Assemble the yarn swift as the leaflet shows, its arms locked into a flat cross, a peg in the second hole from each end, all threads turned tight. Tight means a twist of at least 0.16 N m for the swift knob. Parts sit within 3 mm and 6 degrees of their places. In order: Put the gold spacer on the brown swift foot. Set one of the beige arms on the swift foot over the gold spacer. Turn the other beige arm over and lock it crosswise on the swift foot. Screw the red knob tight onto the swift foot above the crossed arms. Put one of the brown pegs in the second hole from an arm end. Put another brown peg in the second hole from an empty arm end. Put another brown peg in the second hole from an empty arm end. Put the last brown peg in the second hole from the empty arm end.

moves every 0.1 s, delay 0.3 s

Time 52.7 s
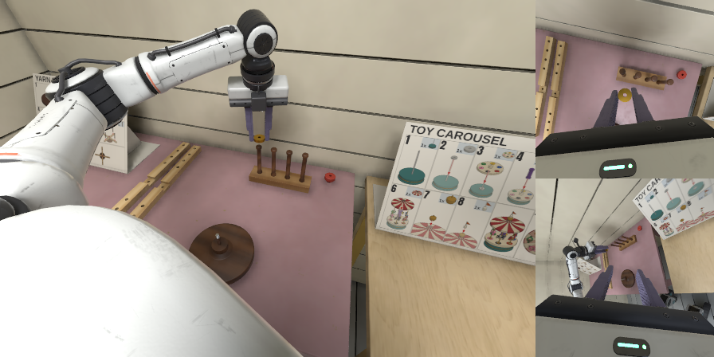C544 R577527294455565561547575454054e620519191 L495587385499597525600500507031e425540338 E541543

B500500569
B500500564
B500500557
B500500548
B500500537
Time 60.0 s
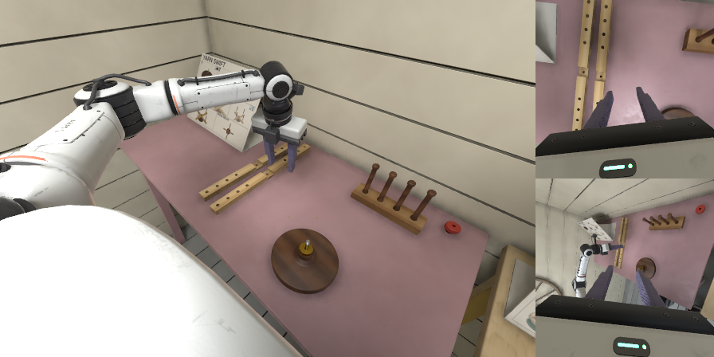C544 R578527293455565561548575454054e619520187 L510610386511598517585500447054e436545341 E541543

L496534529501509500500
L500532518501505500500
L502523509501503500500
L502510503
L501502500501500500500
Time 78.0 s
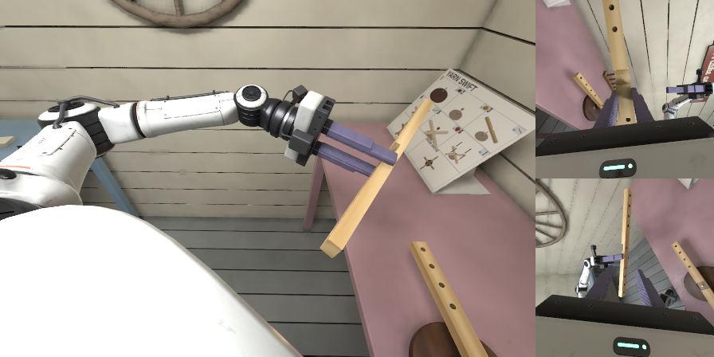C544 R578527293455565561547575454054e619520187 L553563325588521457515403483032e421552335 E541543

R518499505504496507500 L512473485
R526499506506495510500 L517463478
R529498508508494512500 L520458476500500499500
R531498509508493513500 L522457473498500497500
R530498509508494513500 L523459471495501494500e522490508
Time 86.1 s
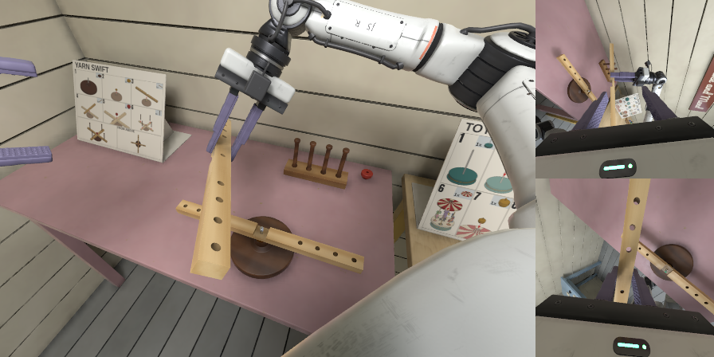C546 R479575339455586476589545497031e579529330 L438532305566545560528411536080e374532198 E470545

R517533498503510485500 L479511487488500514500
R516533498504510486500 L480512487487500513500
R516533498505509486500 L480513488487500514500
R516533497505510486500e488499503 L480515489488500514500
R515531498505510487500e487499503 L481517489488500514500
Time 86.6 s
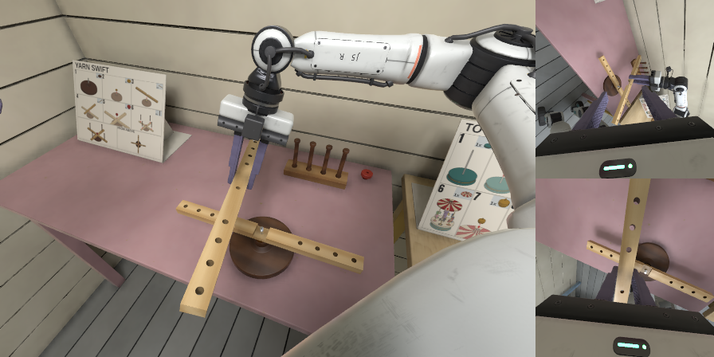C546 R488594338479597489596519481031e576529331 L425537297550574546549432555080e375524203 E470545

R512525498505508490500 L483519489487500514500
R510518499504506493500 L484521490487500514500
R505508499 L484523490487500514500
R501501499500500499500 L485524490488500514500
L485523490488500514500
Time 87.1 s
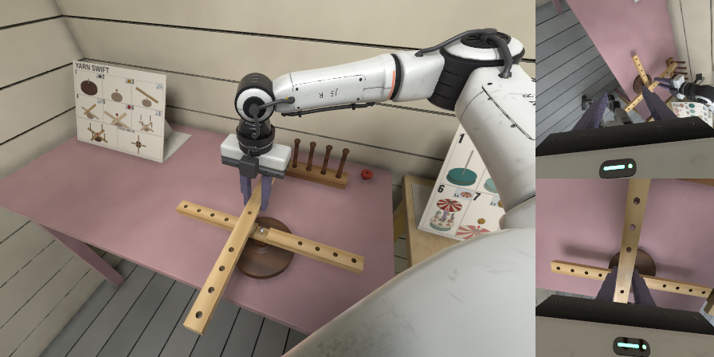C546 R495610337499600501594501466031e570529332 L415547291528593525563463568080e377519210 E470545

L486522491488500513500
L488518493490500511500e505493511
L491513495493500508500e505490507
L496506497496500504500
hold
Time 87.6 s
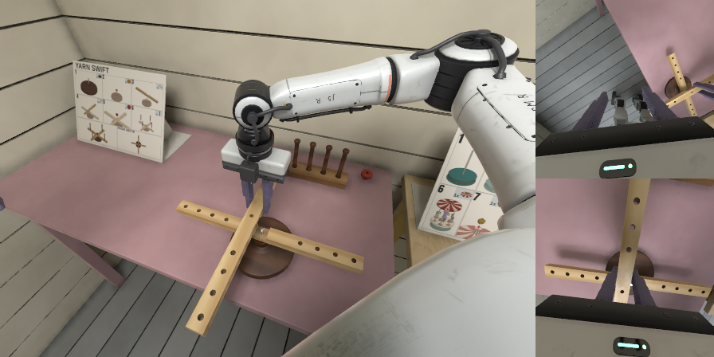C546 R495611336500600501594500466031e569530332 L407559286504600503568495573080e379516217 E470545

hold
R506502498499500500500
R511504496
R513505495
R511505495
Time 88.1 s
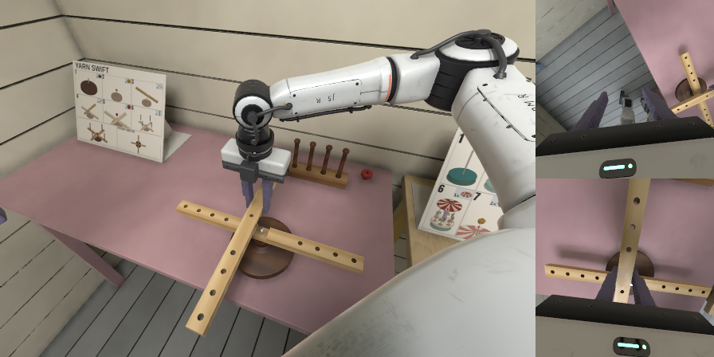C546 R496611336500600500594500466031e570530332 L406561286500600500568500573080e380514219 E470545

R507507497
R502510499
R500512500
R500512500
R500512500
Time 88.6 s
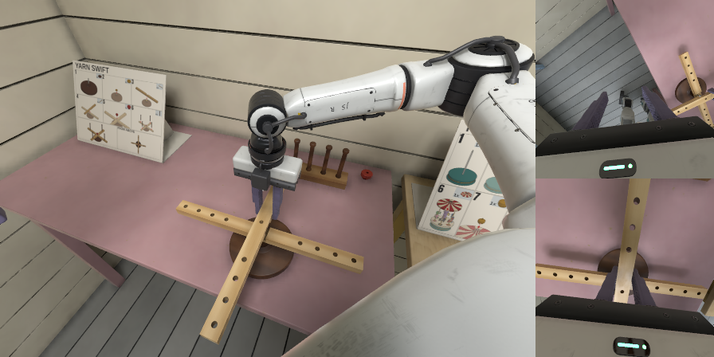C546 R501615334500600500594500466031e574532331 L406561286500600500568500573080e380515219 E470545

R500511500
R500507499
hold
hold
R500499500499500500500
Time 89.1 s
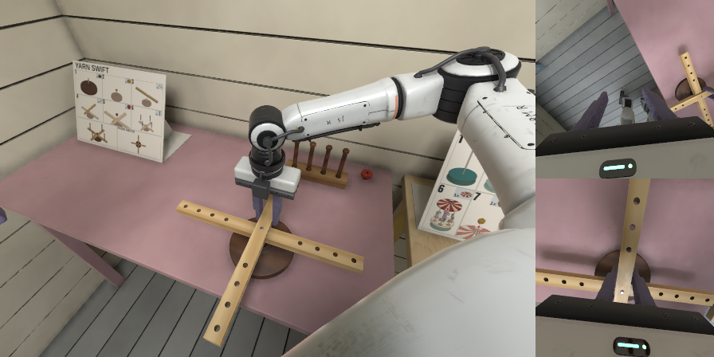C546 R501621334500600500594500465031e573535331 L406561286500600500568500573080e380515218 E470545

hold
hold
R500503500
R500506500
R500504500
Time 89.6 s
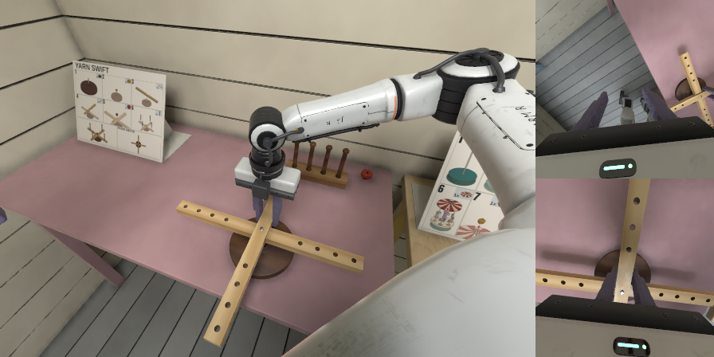C546 R501621334500600499594500466031e573535331 L406561286500600500568500573080e380515218 E470545

hold
hold
hold
R500500500500500500516
hold
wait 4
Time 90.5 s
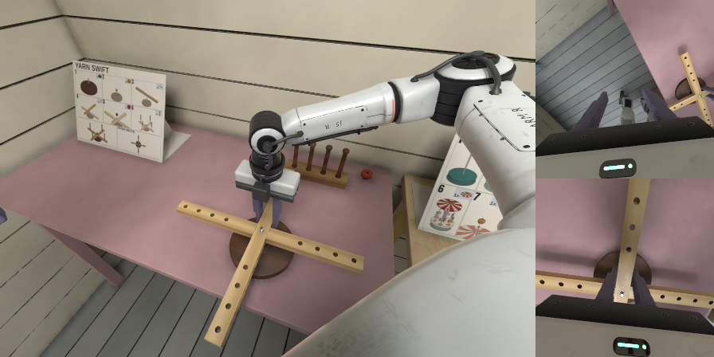C546 R501623334500600500594499466031e573535332 L406561286500600500568500573080e380515218 E470545

R500498500
R500486500
R503473500500500500510
R519470501e523484493
R537474503500501500500
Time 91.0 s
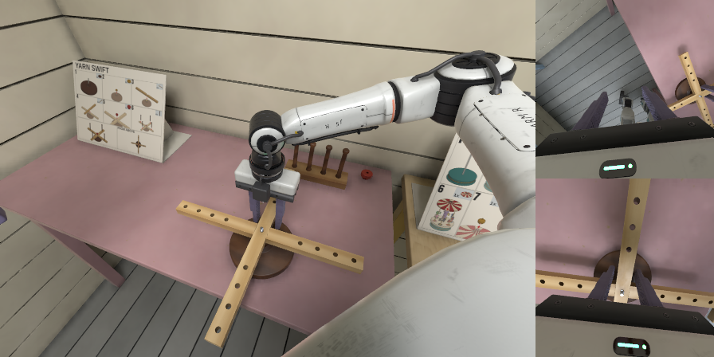C546 R501622334500600499594499466047e573534331 L406561286500600500568500573080e380515218 E470545

R547479504
R549482504
R550484504
R550485505500501499500
R550488508
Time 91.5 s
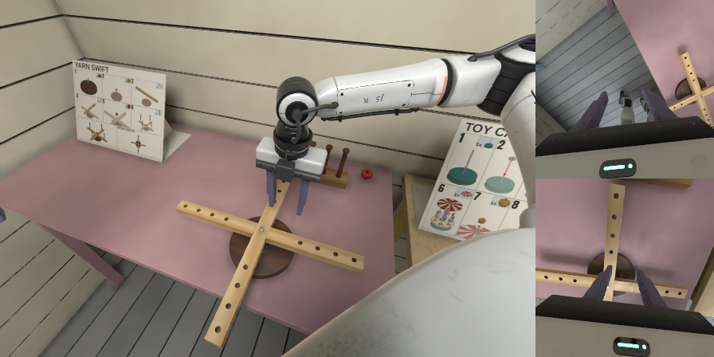C546 R517607336500600500594500465057e594529323 L406560286500600500568500573080e380514219 E470545

R551491512
R549495518499501499500
R547499523
R544505528500501499500
R540509533
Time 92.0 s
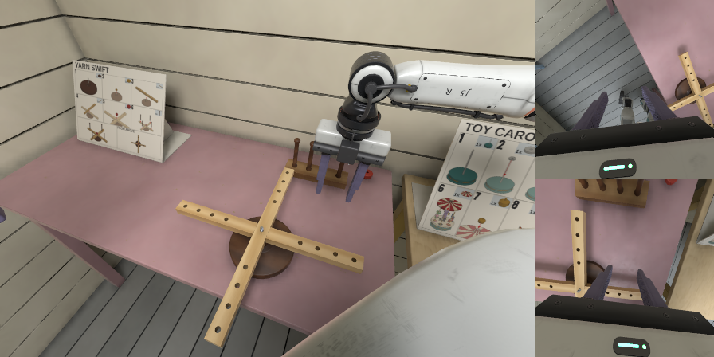C546 R545600341499600500593501464057e615534307 L406561286500600500568500573080e380514219 E470545

R535513537
R530517539
R526520541501501499500e489497513
R524522543e485496517
R523523543501501499500e481497519
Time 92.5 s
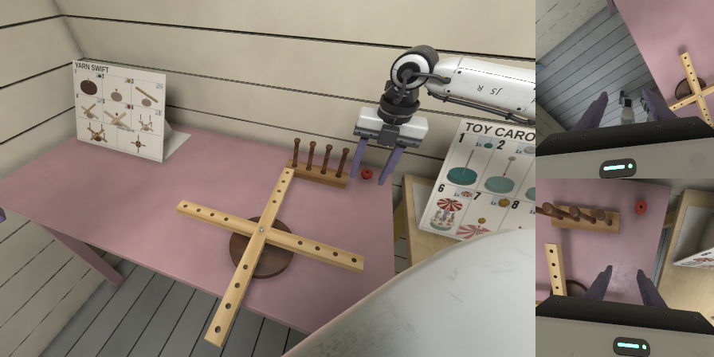C546 R568605358499600499593500462057e617535303 L406561286500600500568500573080e380514219 E470545

R521523542
R519523540
R517524535501501500500
R512525524
R506525513
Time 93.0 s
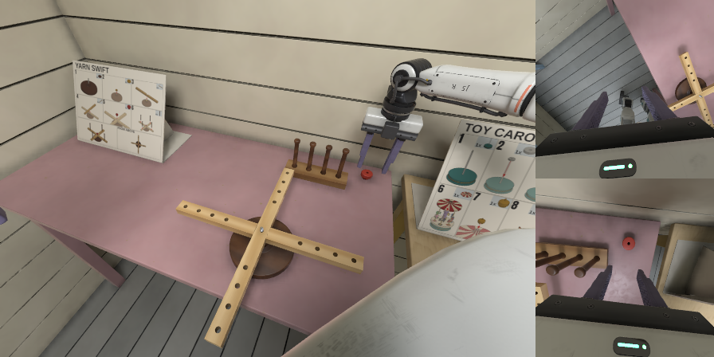C546 R581617381500600498592499461057e607535315 L406561286500600500568500573080e380515218 E470545

R501516506
hold
hold
hold
R500508500
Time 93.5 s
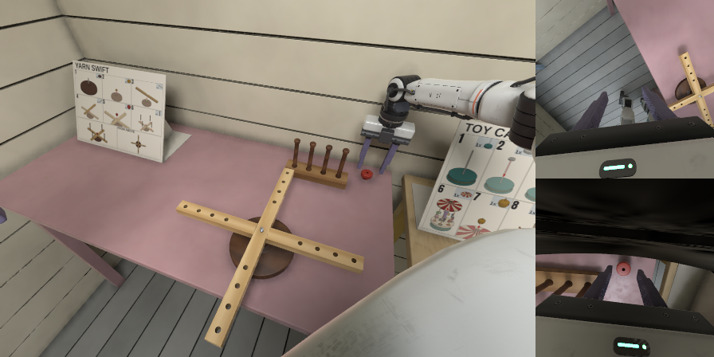C546 R586628390500600499592500460057e600539320 L406561286500600500568500573080e380515218 E470545

R499515500
R499517500501500500500 L500500500
R499515500
R499509500
hold
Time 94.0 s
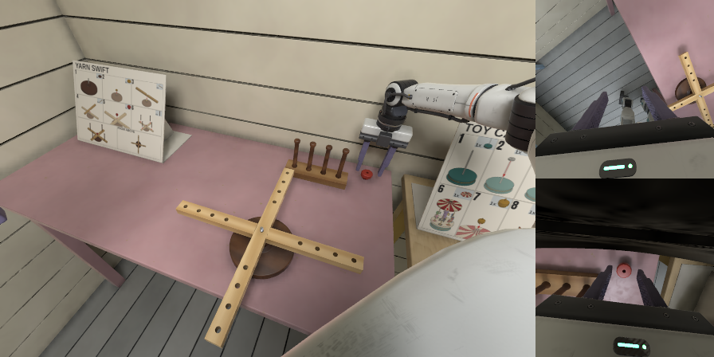C546 R585632390500600499592500460057e599541320 L406561286500600500568500573080e380515218 E470545

hold
R501500500500501500460
R501500500500501500460
R500500500500500500460
hold
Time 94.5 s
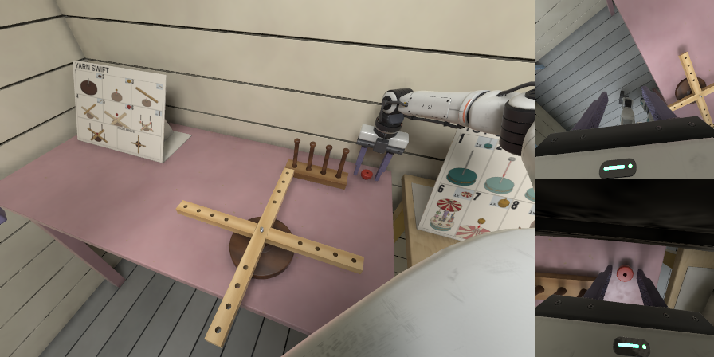C546 R585636390500600500592500460057e598542321 L406561286500600500568500573080e380515218 E470545

R500500500500500500460
R500500500500500500490
R500500500500500500490
R500500500500500500490
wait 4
R499486498500499500500
R496474494500497500500
R488471480500493500500
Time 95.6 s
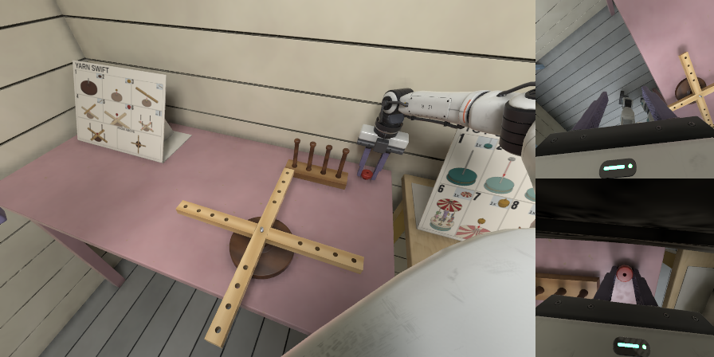C546 R585636390500600500592500460036e598542321 L406561285500600500568500573080e380515218 E470545

R481474466500488500500
R478475460499485500500
R477477458498484500500
R476478458499484500500
R475478458499484500500
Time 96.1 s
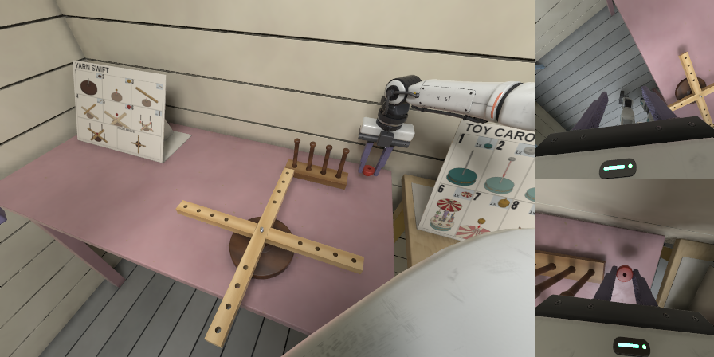C546 R579623379500600501596500473036e611536311 L406561286500600500568500573080e380515219 E470545

R474480458498484500500
R472481460498483501500
R469483462498483501500
R465485463499483500500
R461488467499482500500
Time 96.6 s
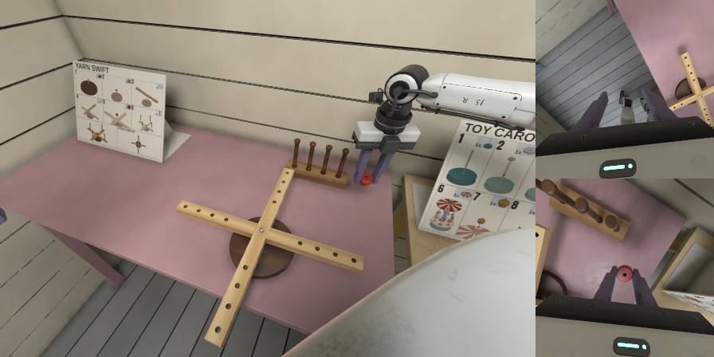C546 R565610357501600501600499504036e618536302 L406561286500600500568500573080e380515219 E470545

R457491471499481500500e484491519 Le500500500
R454494475499482500500e477487525
R452496479499483500500
R450501484499483500500
R449504488499483501500
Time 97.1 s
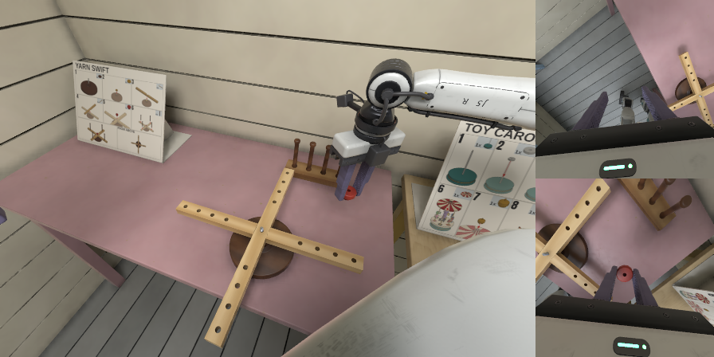C546 R544603338501600501593499538036e611532310 L406561285500600500568500573080e380515219 E470545

R449505491499484501500
R448505493500484501500
R448506493500484501500e451495521
R450506493500485501500
R458505494500487501500
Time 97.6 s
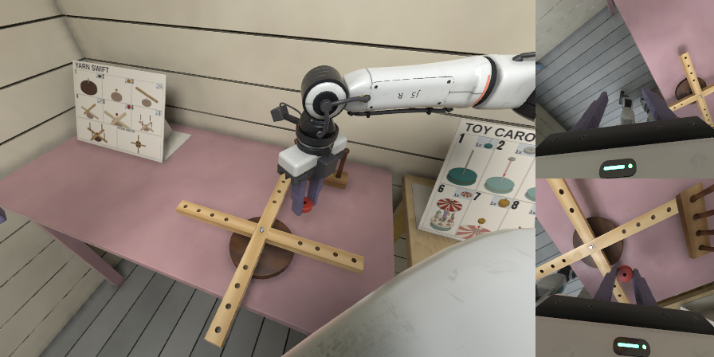C546 R516604331501600500576499565036e587528327 L406561285500600500568500573080e380514219 E470545

R468504496500490501500
R482502498500495501500
hold
hold
hold
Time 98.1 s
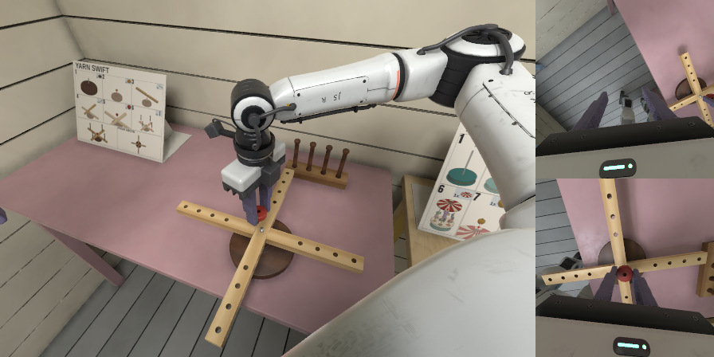C546 R494607328501600500558500581036e567528332 L406561285500600500568500573080e380515218 E470545

R500500500
hold
R503502499
R507505496
R510507494
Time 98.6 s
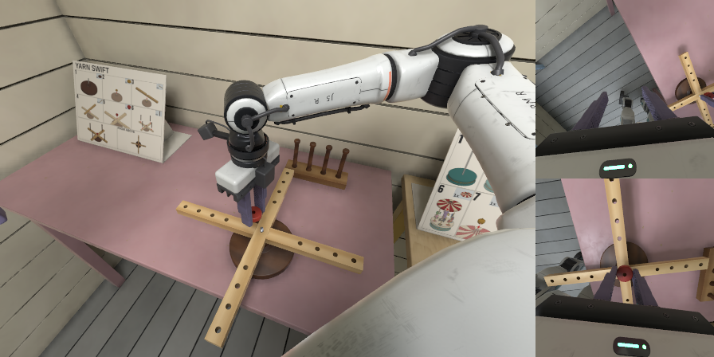C546 R493607328500600500558500582036e567528332 L406561286500600500568500573080e380515218 E470545

R510507494
R507508495
R503509497
R501509500
R500509501
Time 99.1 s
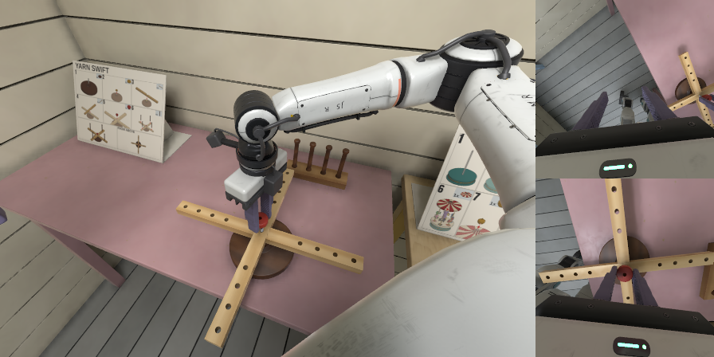C546 R497611325500600500558500582036e571530332 L406561286500600500568500573080e380515218 E470545

R500507500
hold
R500501500
hold
hold
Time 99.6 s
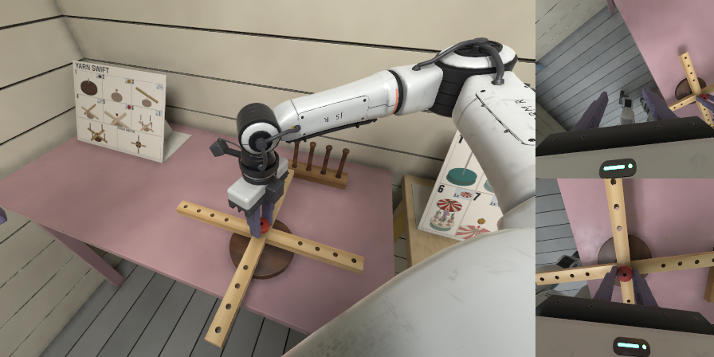C546 R497615325500600500558500582036e571532332 L406561286500600500568500573080e380515219 E470545

R500501500501522500500e500498500
R500501500501544500500
R500501500500551500500
R500501500500552500500e500499500
R500501500500553500500
R500501500500553500500
R500501500500552500500
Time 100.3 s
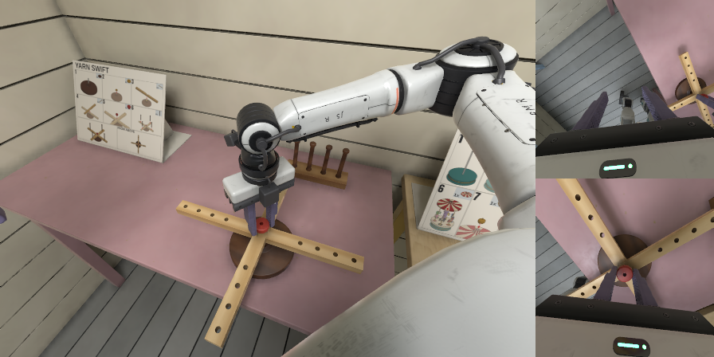C546 R497615325500600500591500542036e571532332 L406561285500600500568500573080e380515218 E470545

R500501500500552500500e500499500
R501501500500553500500
R501501500500552500500
R501501500500552500500
R500501500500552500500
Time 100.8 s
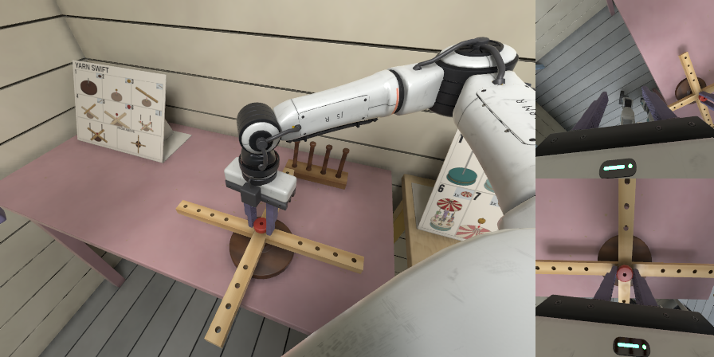C546 R497615325500600500578500437036e571531332 L406561286500600500568500573080e380514219 E470545

R501501500500552500500e500498500
R501501500500552500500
R501501500500552500500
R501501500500552500500
R501501500500552500500e500499500
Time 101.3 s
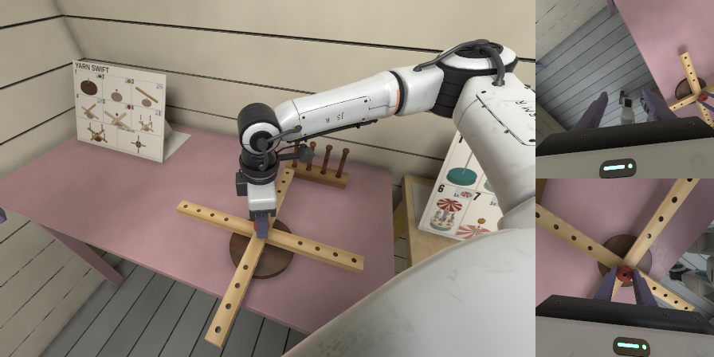C546 R497615325500600500499500400036e571532332 L406561286500600500568500573080e380515219 E470545

R501501500500552500500
R501501500500552500500
R500501500500552500500
R500501500500552500500e500499500
R500501500500552500500
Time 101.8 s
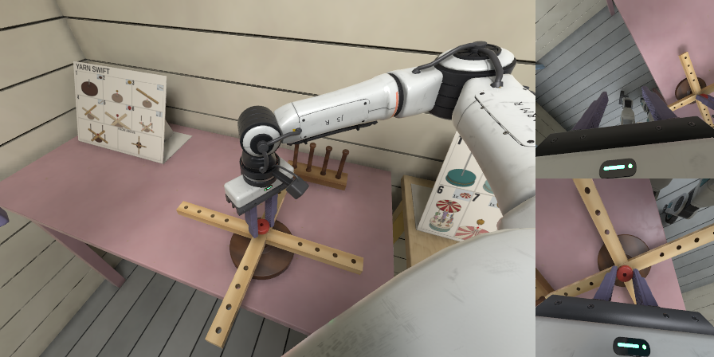C546 R498616325500600500415500447036e571533332 L406562286500600500568500573080e380515218 E470545

R500501500500552500500
R500501500500552500500
R500501500500552500500e499499500
R500501500500548500500
R500501500500529500500
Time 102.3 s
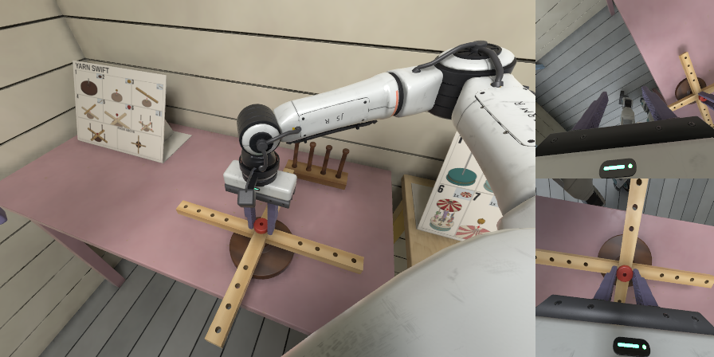C546 R497615325500600500415500552036e571533332 L406561286500600500568500573080e380515218 E470545

R500501500500510500500
hold
hold
R500501500500499500514
hold
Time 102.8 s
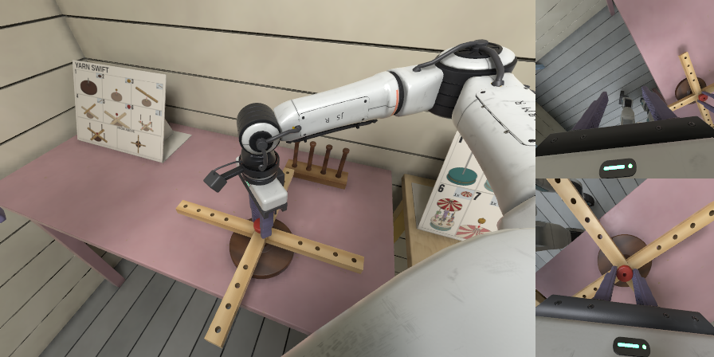C546 R497615325500600500456500590036e571532332 L406561286500600500568500573080e380514219 E470545

hold
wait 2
R500500500
R500500500500496500500
R500500500500477500500
R500499500500457500500
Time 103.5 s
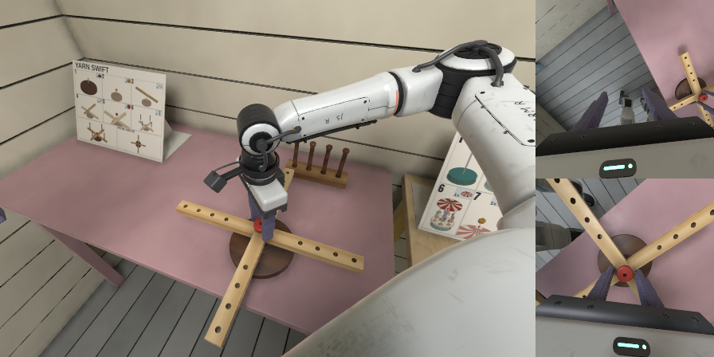C546 R498615325500600500455500590050e571533332 L406561285500600500568500573080e380514218 E470545

R500499500500449500500e500497500
R500500500500447500500
R499500500500446500500
R500500500500447500500
R500500500500447500500e502498500
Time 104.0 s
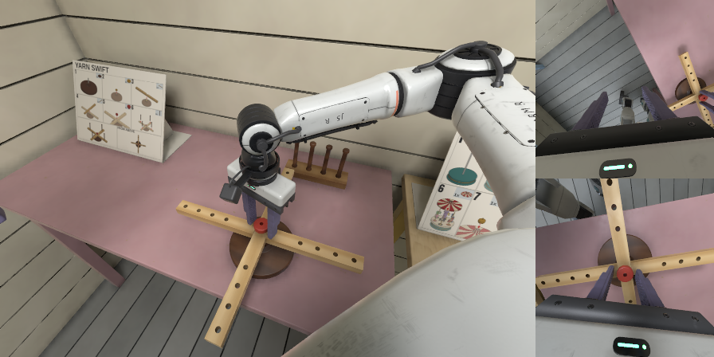C546 R498615325500600500410500544050e571533332 L406561286500600500568500573080e380515218 E470545

R500500500500447500500
R500499500500447500500
R500500500500447500500
R500500500500447500500e501498500
R500500500500447500500
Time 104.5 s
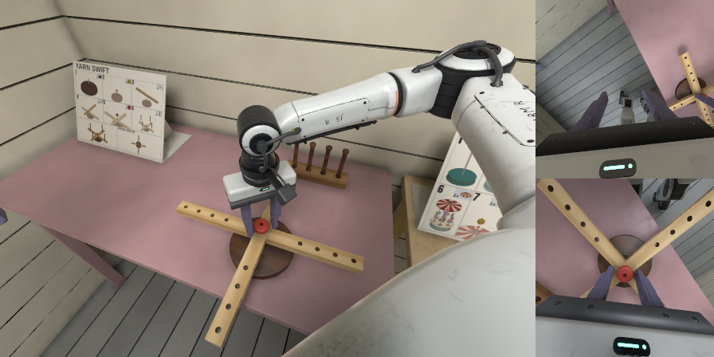C546 R497615325500600500416500446050e571533332 L406561286500600500568500573080e380515218 E470545

R500500500500446500500
R500500500500446500500
R500500500500447500500e501497500
R500500500500447500500
R500499500500447500500
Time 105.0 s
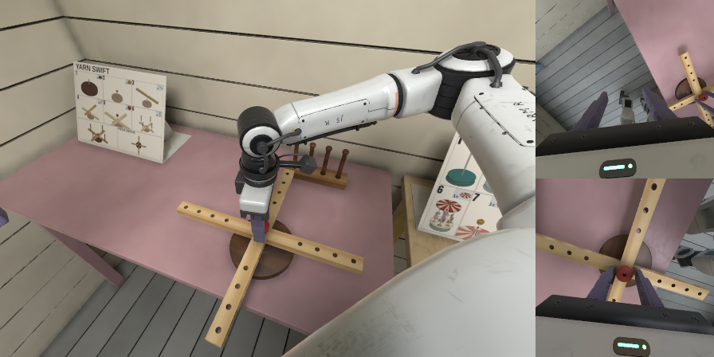C546 R498616325500600501503501400050e571533332 L406562285500600500568500573080e380515218 E470545

R500500500500447499500
R500500500500447499500
R500500500500447500500
R500500500500447500500e500497499
R500500500500447500500
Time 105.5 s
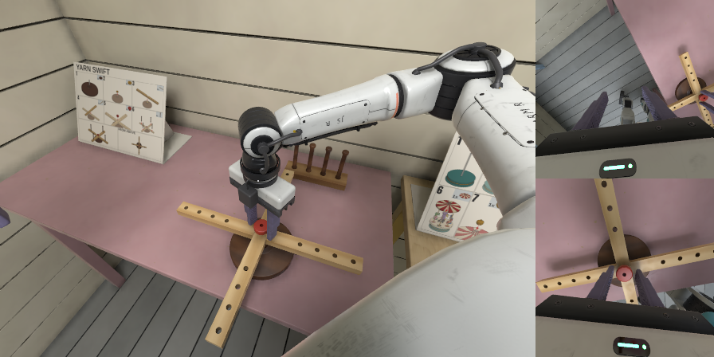C546 R497616325500600500587500451050e571533332 L406562285500600500568500573080e380515218 E470545

R500499500500447499500
R500499500500447499500
R500500500500447500500e500498500
R500500501500447500500
R500500500500446500500
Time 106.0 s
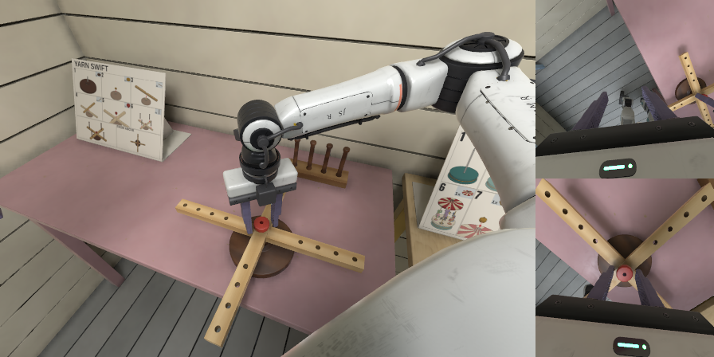C546 R498613325500600500587500549050e571531332 L406560286500600500568500573080e380514219 E470545

R500500500500450500500
R500500500500470500500
R500500500500490500500
hold
R500500500500500500460
